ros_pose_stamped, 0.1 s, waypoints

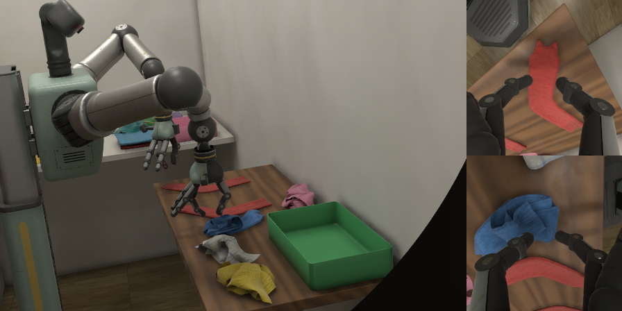R 382 -245 62, 0 1 -100, -96 27 1, 28, tips 0 -23 145, 23 101 131, 0 22 146, -23 102 129. L 362 194 93, 0 -1 -100, 72 70 -1, 30, tips 0 25 145, 23 -103 129, 0 -23 147, -23 -100 131. Base. Camera -3 -1859 686, 27 92 -27, 95 -30 -9
right_pose: {position: {x: 0.3819, y: -0.2449, z: 0.0616}, orientation: {x: -0.604, y: 0.797, z: 0.004, w: 0.001}}
right_gripper: {position: 0.0279}
right_thumb: {thumb_x: 0.0000, thumb_y: -0.0234, thumb_z: 0.1450}
right_index: {index_x: 0.0230, index_y: 0.1005, index_z: 0.1311}
right_middle: {middle_x: 0.0000, middle_y: 0.0222, middle_z: 0.1464}
right_ring: {ring_x: -0.0230, ring_y: 0.1023, ring_z: 0.1292}
left_pose: {position: {x: 0.3621, y: 0.1936, z: 0.0926}, orientation: {x: 0.390, y: 0.921, z: -0.003, w: 0.000}}
left_gripper: {position: 0.0305}
left_thumb: {thumb_x: 0.0000, thumb_y: 0.0249, thumb_z: 0.1449}
left_index: {index_x: 0.0230, index_y: -0.1030, index_z: 0.1287}
left_middle: {middle_x: 0.0000, middle_y: -0.0233, middle_z: 0.1468}
left_ring: {ring_x: -0.0230, ring_y: -0.1003, ring_z: 0.1313}
base: {forward: 0.0000, left: 0.0000, turn_left: 0.000}

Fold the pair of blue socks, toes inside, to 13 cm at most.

right_pose: {position: {x: 0.3720, y: -0.2406, z: 0.0669}, orientation: {x: -0.585, y: 0.811, z: 0.002, w: -0.003}}
right_gripper: {position: 0.0439}
right_thumb: {thumb_x: 0.0000, thumb_y: -0.0314, thumb_z: 0.1450}
right_index: {index_x: 0.0230, index_y: 0.1032, index_z: 0.1285}
right_middle: {middle_x: 0.0000, middle_y: 0.0302, middle_z: 0.1464}
right_ring: {ring_x: -0.0230, ring_y: 0.1016, ring_z: 0.1300}
left_pose: {position: {x: 0.3625, y: 0.1940, z: 0.0927}, orientation: {x: 0.384, y: 0.923, z: 0.000, w: 0.000}}
left_gripper: {position: 0.0301}
left_thumb: {thumb_x: 0.0000, thumb_y: 0.0245, thumb_z: 0.1449}
left_index: {index_x: 0.0230, index_y: -0.1022, index_z: 0.1286}
left_middle: {middle_x: 0.0000, middle_y: -0.0246, middle_z: 0.1470}
left_ring: {ring_x: -0.0230, ring_y: -0.1035, ring_z: 0.1290}
base: {forward: 0.0001, left: 0.0001, turn_left: 0.000}
